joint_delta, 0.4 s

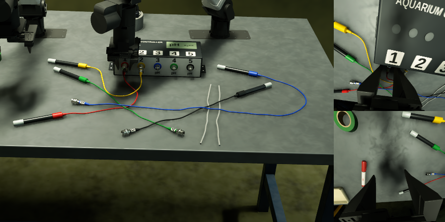R joints 1 27 73 82 91 0, 399 -297 965, -3 -2 -100, -2 100 -1, 75. L joints 43 43 63 71 90 40, 356 -13 892, 4 -2 -100, 5 100 -2, 29. Camera 1724 -7 1629, -84 7 -54, 6 100 4

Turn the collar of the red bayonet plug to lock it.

L524577369611565528479
